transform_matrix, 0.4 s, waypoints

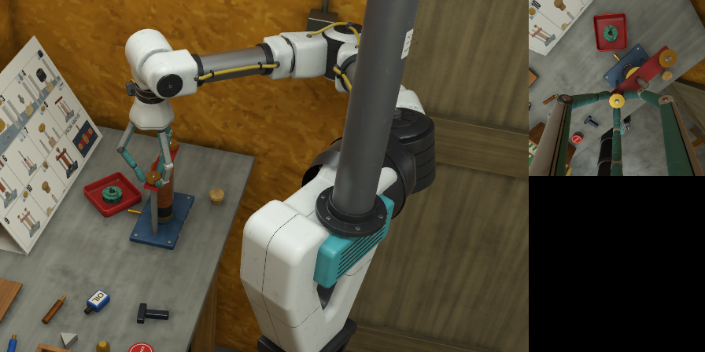R 530 -185 1001, 0 0 -100, -69 -72 0, 29, tips 0 -21 200, 18 11 200, -18 10 199. Base. Camera -365 636 2078, 45 -60 -66, -76 -65 8
matrix: 0.725 -0.689 -0.002 0.530 -0.689 -0.725 0.001 -0.185 -0.002 0.001 -1.000 1.001; gripper: 0.029; thumb: 0.000 -0.021 0.200; index: 0.018 0.011 0.200; middle: -0.018 0.010 0.199
base: 0.000 0.000 0.000

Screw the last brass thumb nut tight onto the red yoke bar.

matrix: 0.425 -0.905 -0.001 0.530 -0.905 -0.425 0.004 -0.185 -0.005 -0.001 -1.000 1.001; gripper: 0.011; thumb: 0.000 -0.008 0.196; index: 0.003 0.003 0.195; middle: -0.004 0.002 0.195
